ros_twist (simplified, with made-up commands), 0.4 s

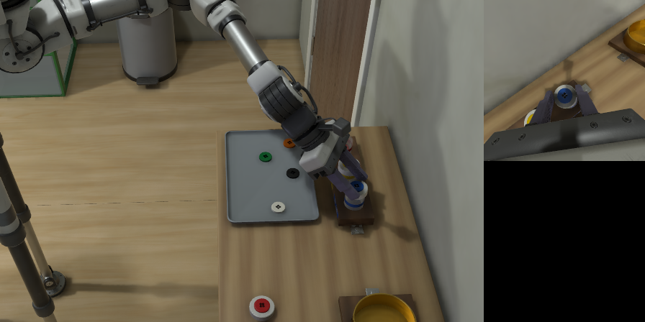R 765 -480 73, 49 -53 -69, -74 -67 -1, 42. Base. Camera 238 -1142 975, 28 64 -72, 92 -40 0

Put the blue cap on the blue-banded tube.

twist: {linear: {x: -0.002, y: 0.001, z: -0.016}, angular: {x: 0.00, y: 0.00, z: 0.00}}
gripper: {position: 0.030}
cmd_vel: {linear: {x: 0.000, y: 0.000}, angular: {z: 0.000}}
